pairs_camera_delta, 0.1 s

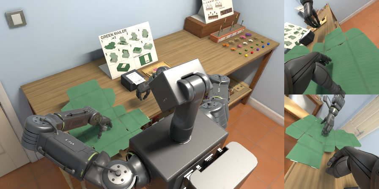R 3 22 1295, -14 70 70, -95 10 -29, 5, tips 13 30 105, 18 48 105, 3 48 105, -10 48 102, -23 50 92. L -195 193 1167, -11 80 58, -48 47 -74, 81, tips 13 11 103, 18 -89 104, 3 -90 105, -11 -90 102, -24 -88 86. Base. Camera 1770, 5 -74 -67

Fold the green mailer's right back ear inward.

R: position x=+1 y=+0 z=+0 rotation rx=+0.3 ry=-0.4 rz=-0.2 thumb thumb_x=+0 thumb_y=+0 thumb_z=+0 index index_x=+0 index_y=+0 index_z=-1 middle middle_x=+0 middle_y=+0 middle_z=+0 little little_x=+0 little_y=-1 little_z=-1 | L: position x=-15 y=+5 z=+0 rotation rx=+1.8 ry=+9.0 rz=+5.8 thumb thumb_x=+0 thumb_y=+0 thumb_z=+0 index index_x=+0 index_y=+0 index_z=+0 middle middle_x=+0 middle_y=+0 middle_z=+0 | base forward=+0 left=+0 turn_left=+0.0
